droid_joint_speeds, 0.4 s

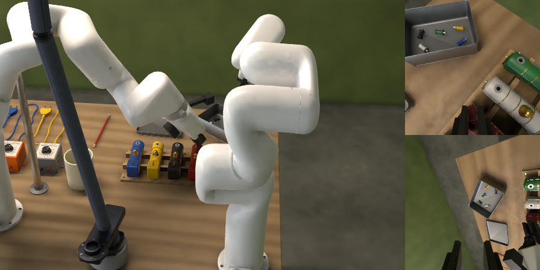R joints 14 -31 -4 150 19 28 89, 482 -237 285, 52 27 -81, -86 13 -50, 26. L joints 76 23 -24 130 5 0 13, 424 -116 84, 39 -31 -86, -62 -78 0, 9. Camera -1059 -501 1265, 77 19 -61, 25 -97 1

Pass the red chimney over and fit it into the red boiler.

[0.00, 0.00, 0.00, 0.00, 0.00, 0.00, 0.00, 0.71, -0.01, 0.01, 0.01, 0.00, 0.00, -0.01, 0.00, 0.67]
